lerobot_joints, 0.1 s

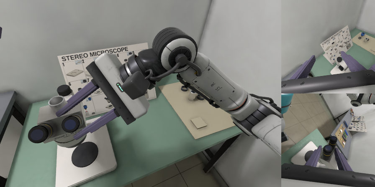R joints 62 22 -48 120 -96 74 -59, 360 101 999, 1 81 -59, 57 48 67, 51. L joints 95 66 -46 110 -89 88 21, 504 272 1164, 69 -32 -65, -42 -91 0, 103. Torso joints 270. Base. Camera 153 -15 1247, 74 -13 -66, -18 -98 0
{"right_j1.pos": 62.4, "right_j2.pos": 22.1, "right_j3.pos": -48.2, "right_j4.pos": 119.8, "right_j5.pos": -96.4, "right_j6.pos": 74.0, "right_j7.pos": -59.2, "right_grip.pos": 40, "left_j1.pos": 94.6, "left_j2.pos": 65.9, "left_j3.pos": -46.0, "left_j4.pos": 110.4, "left_j5.pos": -88.7, "left_j6.pos": 87.8, "left_j7.pos": 21.4, "left_grip.pos": 80, "t1.pos": 269.9, "forward.pos": 0.0, "left.pos": 0.0, "turn_left.pos": 0.0}

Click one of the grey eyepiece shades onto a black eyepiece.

{"right_j1.pos": 62.5, "right_j2.pos": 25.0, "right_j3.pos": -45.5, "right_j4.pos": 120.7, "right_j5.pos": -92.9, "right_j6.pos": 75.2, "right_j7.pos": -60.3, "right_grip.pos": 40, "left_j1.pos": 94.6, "left_j2.pos": 65.8, "left_j3.pos": -46.0, "left_j4.pos": 110.4, "left_j5.pos": -88.8, "left_j6.pos": 87.8, "left_j7.pos": 21.4, "left_grip.pos": 80, "t1.pos": 269.9, "forward.pos": 0.0, "left.pos": 0.0, "turn_left.pos": 0.0}
